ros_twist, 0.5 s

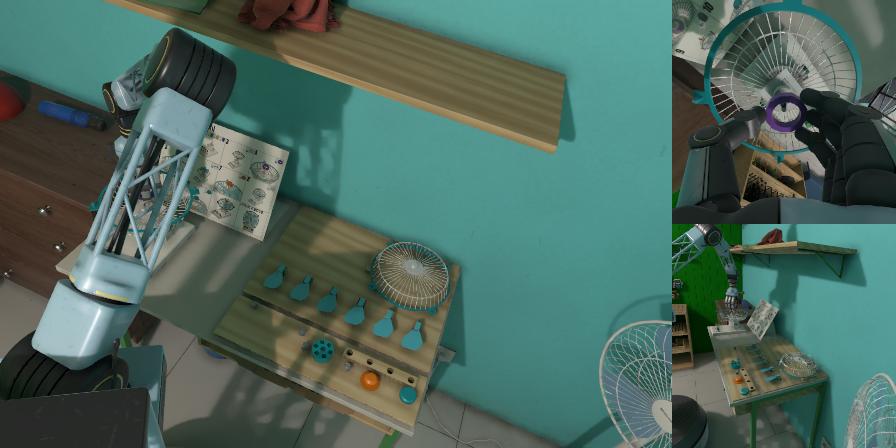R 734 -21 218, -2 0 -100, -97 -24 2, 53, tips 0 -36 175, 30 29 177, 0 40 178, -30 28 176. Camera -314 -244 1151, 67 -22 -71, -18 -97 14

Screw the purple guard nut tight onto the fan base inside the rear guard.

twist: {linear: {x: 0.004, y: 0.000, z: -0.097}, angular: {x: 0.00, y: -0.02, z: 0.02}}
gripper: {position: 0.038}
thumb: {thumb_x: 0.000, thumb_y: 0.000, thumb_z: 0.000}
index: {index_x: 0.000, index_y: 0.000, index_z: 0.000}
middle: {middle_x: 0.000, middle_y: 0.000, middle_z: 0.000}
ring: {ring_x: 0.000, ring_y: 0.000, ring_z: 0.000}
